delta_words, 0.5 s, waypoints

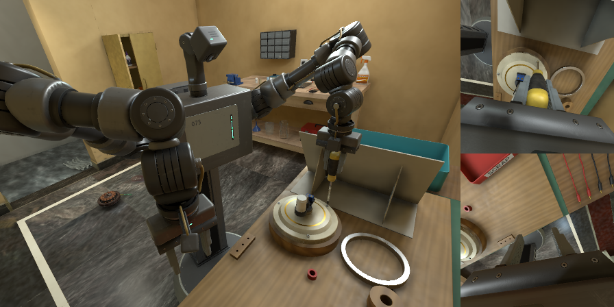R -105 385 288, 0 100 0, -83 0 -56, 56. L 297 397 595, 0 100 0, 76 0 -65, 29. Base. Camera 634, -3 48 88, 100 7 0

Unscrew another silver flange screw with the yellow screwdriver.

R down 1 L right 2 away 2 cw 72 close 29 B500500500
